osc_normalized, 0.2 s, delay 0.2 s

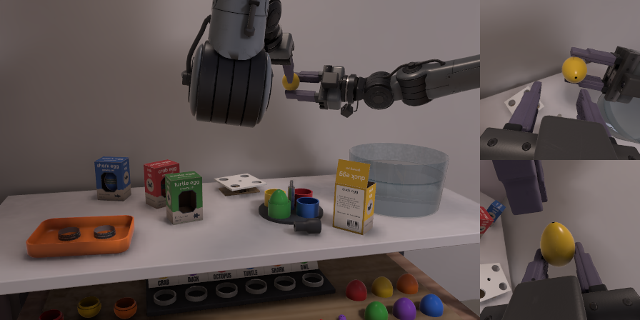R 521 41 277, 53 85 3, 47 -32 82, 39. L 467 98 307, 69 -39 -61, -51 -86 -2, 52. Base. Camera -522 402 371, 95 -21 -25, -21 -98 0

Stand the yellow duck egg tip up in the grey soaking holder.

[0.000, 0.000, 0.000, 0.000, 0.000, 0.000, 0.38, -0.001, -0.007, 0.009, 0.000, 0.000, 0.000, -0.10, 0.000, 0.000, 0.000]
